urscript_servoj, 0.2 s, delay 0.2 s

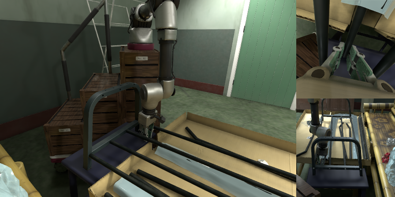R joints 83 79 97 -9 14 -28, 241 -541 31, -6 18 -98, -71 -70 -8, 18. Camera 151 -1261 506, 13 93 -36, 99 -13 2
servoj([1.4426, 1.3771, 1.7008, -0.1600, 0.2495, -0.4926])
rq_move(213)

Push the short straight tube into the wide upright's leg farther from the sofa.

servoj([1.4388, 1.3796, 1.6902, -0.1498, 0.2572, -0.4990])
rq_move(255)
